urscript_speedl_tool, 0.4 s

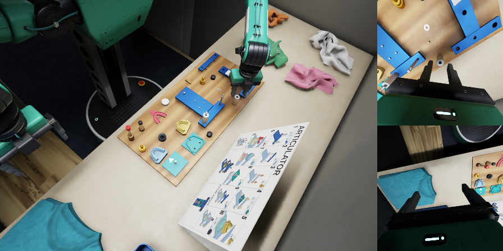R -313 526 211, 0 100 0, 63 0 78, 110. L 257 724 570, 1 100 1, 99 -1 10, 38. Base. Camera 1612, 6 87 49, 100 -7 0

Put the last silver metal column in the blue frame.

speedl(in_tool([0.000, 0.000, 0.000, 0.00, 0.00, 0.00]), a=5) # right
rq_move(0) # right
speedl(in_tool([-0.001, 0.001, 0.059, 0.00, -0.03, -0.02]), a=5) # left
rq_move(168) # left
set_base([0.000, 0.000, 0.000])
